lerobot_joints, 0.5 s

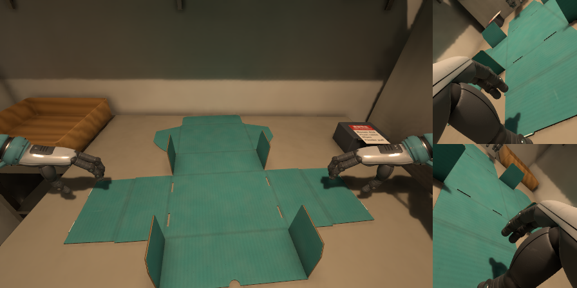R joints 55 43 -10 69 91 -95 -66, 560 -349 60, 8 24 -97, 33 91 26, 73, tips 15 3 124, 21 91 125, 4 91 125. L joints 54 41 -7 70 89 -96 -65, 557 350 58, 8 -24 -97, -33 91 -26, 73, tips 15 -3 125, 21 -91 125, 4 -91 125. Torso joints 242. Base. Head 0 36. Camera 182 3 450, 81 0 -58, 0 -100 0
{"right_j1.pos": 54.8, "right_j2.pos": 42.9, "right_j3.pos": -9.8, "right_j4.pos": 68.6, "right_j5.pos": 91.1, "right_j6.pos": -94.8, "right_j7.pos": -65.6, "right_grip.pos": 76, "right_thumb_x.pos": 15.1, "right_thumb_y.pos": 3.0, "right_thumb_z.pos": 124.0, "right_index_x.pos": 21.1, "right_index_y.pos": 90.8, "right_index_z.pos": 125.1, "right_middle_x.pos": 4.1, "right_middle_y.pos": 90.7, "right_middle_z.pos": 125.3, "left_j1.pos": 53.6, "left_j2.pos": 41.3, "left_j3.pos": -6.6, "left_j4.pos": 70.3, "left_j5.pos": 88.5, "left_j6.pos": -96.5, "left_j7.pos": -64.7, "left_grip.pos": 76, "left_thumb_x.pos": 15.2, "left_thumb_y.pos": -2.7, "left_thumb_z.pos": 124.8, "left_index_x.pos": 21.1, "left_index_y.pos": -90.9, "left_index_z.pos": 125.1, "left_middle_x.pos": 4.2, "left_middle_y.pos": -90.6, "left_middle_z.pos": 125.3, "t1.pos": 241.9, "forward.pos": 0.0, "left.pos": 0.0, "turn_left.pos": 0.0, "pan.pos": 0.0, "tilt.pos": 35.6}

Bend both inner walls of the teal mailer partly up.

{"right_j1.pos": 54.8, "right_j2.pos": 42.8, "right_j3.pos": -9.9, "right_j4.pos": 69.0, "right_j5.pos": 91.0, "right_j6.pos": -94.8, "right_j7.pos": -65.3, "right_grip.pos": 76, "right_thumb_x.pos": 15.4, "right_thumb_y.pos": 3.8, "right_thumb_z.pos": 124.4, "right_index_x.pos": 21.1, "right_index_y.pos": 91.1, "right_index_z.pos": 125.9, "right_middle_x.pos": 4.1, "right_middle_y.pos": 90.5, "right_middle_z.pos": 125.3, "left_j1.pos": 53.6, "left_j2.pos": 41.4, "left_j3.pos": -6.5, "left_j4.pos": 69.9, "left_j5.pos": 88.6, "left_j6.pos": -96.5, "left_j7.pos": -65.0, "left_grip.pos": 76, "left_thumb_x.pos": 15.3, "left_thumb_y.pos": -2.7, "left_thumb_z.pos": 124.8, "left_index_x.pos": 21.0, "left_index_y.pos": -91.1, "left_index_z.pos": 125.9, "left_middle_x.pos": 4.2, "left_middle_y.pos": -90.4, "left_middle_z.pos": 125.3, "t1.pos": 241.9, "forward.pos": 5.7, "left.pos": -63.9, "turn_left.pos": 4.8, "pan.pos": -0.1, "tilt.pos": 35.7}
